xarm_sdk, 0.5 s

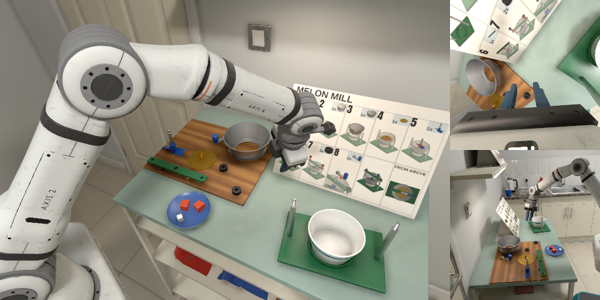R 659 -102 161, 16 31 -94, -41 -84 -35, 34. Base. Camera 224 -432 693, 45 60 -66, 75 -65 -8
arm.set_servo_cartesian([659.2, -102.0, 161.1, -159.3, -0.5, -26.2])
arm.set_gripper_position(259)
base.move(0.0, 0.0, 0.0)

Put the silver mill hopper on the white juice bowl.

arm.set_servo_cartesian([689.4, 18.3, 126.3, -155.0, -0.3, -26.6])
base.move(-0.2, 0.0, 0.0)
